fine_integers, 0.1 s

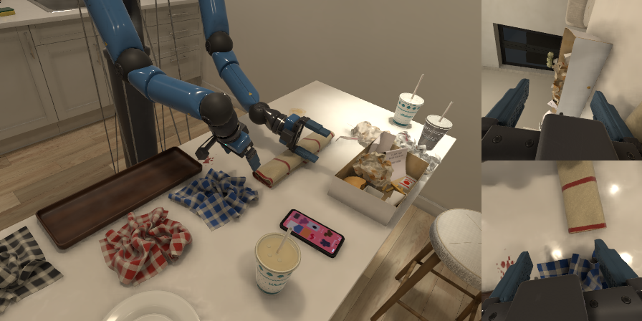R 607 -91 1011, 1 50 -87, 100 -1 0, 94. L 733 122 1018, 99 13 -11, -11 -1 -99, 93. Base. Camera 1044 -642 1560, -49 61 -63, 73 68 9
60695,-9129,101056,-19365,-19240,-5178,9400,73315,12190,101790,-13486,11890,-10676,9324,0,0,0

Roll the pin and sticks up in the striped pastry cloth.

60738,-9117,101023,-19364,-19238,-5172,9400,73699,12224,101648,-13495,11855,-10705,9400,-6,-2,0
